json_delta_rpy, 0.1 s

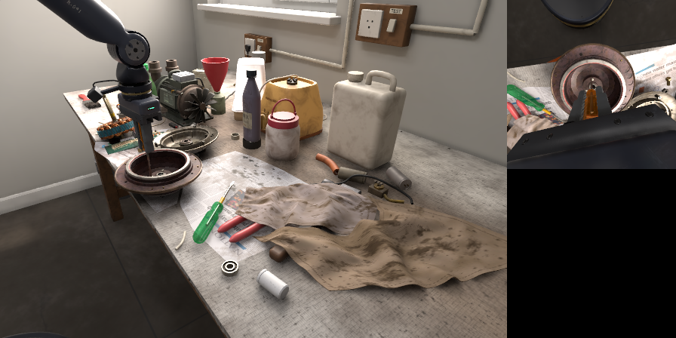R 550 30 122, 0 0 -100, -15 99 0, 19. Base. Camera 348 -702 461, 50 71 -49, 82 -58 0

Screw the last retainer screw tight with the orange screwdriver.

{"arm": {"position": {"x": -0.3, "y": 0.3, "z": -1.4}, "rotation": {"roll": 0.0, "pitch": 0.0, "yaw": -5.7}, "grip": 0.00}}
